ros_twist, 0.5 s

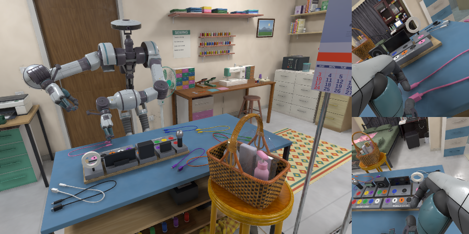R 682 -478 276, -6 66 -75, 96 -17 -22, 8, tips 24 38 133, 26 79 135, 8 54 93. L 637 -346 19, 19 0 -98, -98 -5 -19, 8, tips 24 -38 133, 26 -79 135, 9 -54 93. Base. Camera 1830 -459 576, -84 42 -35, 46 89 -4

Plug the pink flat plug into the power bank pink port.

right_twist: {linear: {x: 0.000, y: 0.000, z: 0.000}, angular: {x: 0.00, y: 0.00, z: 0.00}}
right_gripper: {position: 0.008}
right_thumb: {thumb_x: 0.000, thumb_y: 0.000, thumb_z: 0.000}
right_index: {index_x: 0.000, index_y: 0.000, index_z: 0.000}
right_middle: {middle_x: 0.000, middle_y: 0.000, middle_z: 0.000}
left_twist: {linear: {x: -0.001, y: 0.001, z: -0.024}, angular: {x: 0.01, y: -0.02, z: 0.00}}
left_gripper: {position: 0.008}
left_thumb: {thumb_x: 0.000, thumb_y: 0.000, thumb_z: 0.000}
left_index: {index_x: 0.000, index_y: 0.000, index_z: 0.000}
left_middle: {middle_x: 0.000, middle_y: 0.000, middle_z: 0.000}
cmd_vel: {linear: {x: 0.000, y: 0.000}, angular: {z: 0.000}}
